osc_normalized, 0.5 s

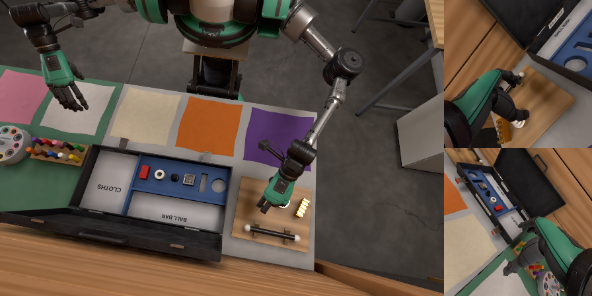R 423 -370 1060, 0 0 -100, 91 42 0, 96, tips 15 -12 123, 21 106 124, 4 106 125, -13 107 122, -28 104 102. L 633 278 915, 1 0 -100, -94 33 -1, 66, tips 15 -6 124, 24 -87 126, 6 -87 125, -10 -40 66, -22 -39 59. Base. Camera 774 134 1687, -35 -4 -94, -16 99 1

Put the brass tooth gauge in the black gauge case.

[0.000, 0.000, 0.000, 0.000, 0.000, 0.000, -1.00, 0.000, 0.000, 0.000, 0.000, 0.000, 0.000, 0.000, 0.000, 0.000, 0.000, 0.000, 0.000, 0.000, 0.000, 0.000, 0.039, 0.581, -0.030, -0.002, 0.000, -0.029, -0.67, 0.002, 0.032, 0.000, -0.006, -0.037, 0.000, 0.001, -0.034, 0.000, 0.000, 0.000, 0.000, 0.000, 0.000, 0.000, 0.000, 0.000, 0.000]
